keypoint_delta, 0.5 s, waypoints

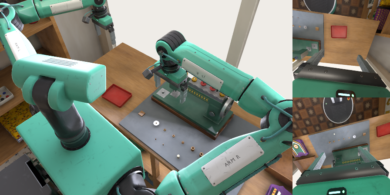R 47 634 561, 0 100 -1, -70 0 71, 110. L -246 663 971, 0 100 0, -70 1 71, 110. Base. Camera 1068, -5 76 65, 100 6 0

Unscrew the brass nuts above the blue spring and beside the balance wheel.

R502499495499501501499500501 L502497495499500502499501502 B512507524
